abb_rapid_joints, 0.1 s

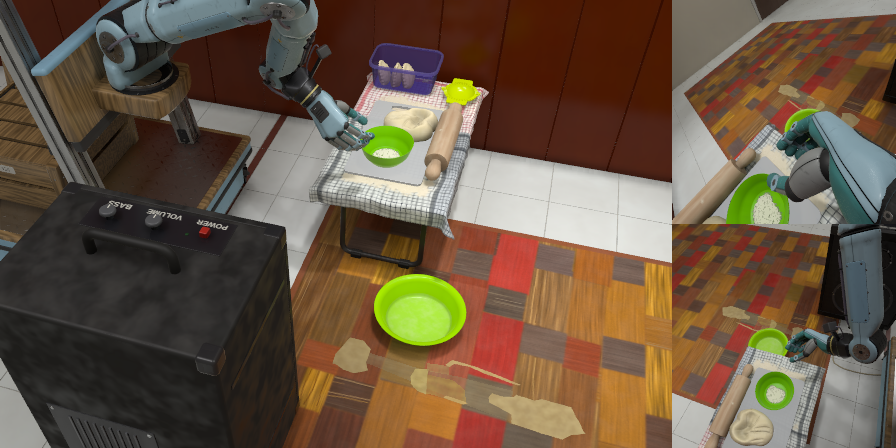R joints 17 59 44 146 33 -83 49, 765 74 414, 63 51 -59, 48 -85 -22, 32, tips 15 23 125, 21 71 126, 4 70 125, -13 71 121, -27 72 110. Torso joints 193. Camera 1102 -1216 1382, -22 69 -69, 96 29 -1
MoveAbsJ [17.4,58.5,44.3,146.1,33.3,-82.8,49.0], vmax, fine, tool0;
g_MoveTo 32.5;
Set_thumb [14.7,22.8,124.7];
Set_index [20.7,70.6,125.7];
Set_middle [3.7,69.9,125.3];
Set_ring [-12.6,71.1,121.5];
Set_little [-27.1,72.4,109.6];
Set_torso [192.8];

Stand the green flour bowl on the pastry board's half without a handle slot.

Stop;
